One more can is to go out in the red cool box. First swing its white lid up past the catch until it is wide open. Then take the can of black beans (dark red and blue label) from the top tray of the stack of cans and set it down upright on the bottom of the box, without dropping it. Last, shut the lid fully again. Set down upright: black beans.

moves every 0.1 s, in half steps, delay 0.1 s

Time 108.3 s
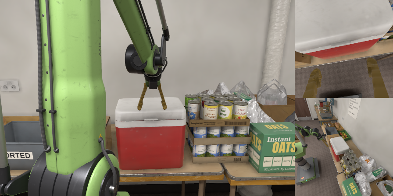C516 R505583482498591541600500504096e465445349

hold
hold
hold
hold
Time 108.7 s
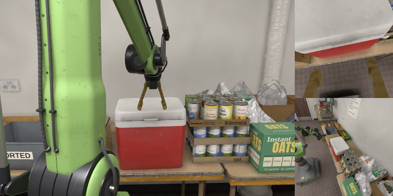C516 R505583482498591541600500504096e465445349

hold
hold
hold
hold
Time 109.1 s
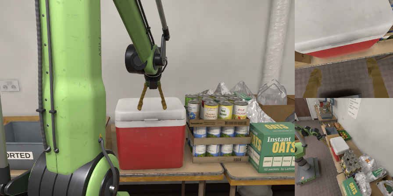C516 R505583482498591541600500504096e465445349

done
